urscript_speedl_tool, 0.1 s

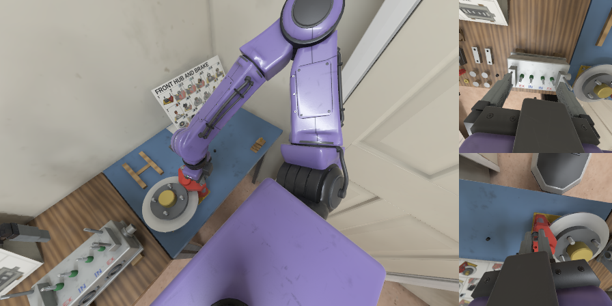R -99 518 236, 1 100 1, -37 1 -93, 14. L -485 416 1, 0 100 0, 70 0 72, 94. Base. Head -46 56. Camera 660, 0 83 56, 100 0 0

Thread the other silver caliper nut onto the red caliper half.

speedl(in_tool([-0.013, 0.003, 0.003, 0.00, 0.00, 0.00]), a=5) # right
rq_move(232) # right
speedl(in_tool([0.000, 0.000, 0.000, 0.00, 0.00, 0.00]), a=5) # left
rq_move(0) # left
set_base([0.000, 0.000, 0.00])
set_head([0.00, 0.00])
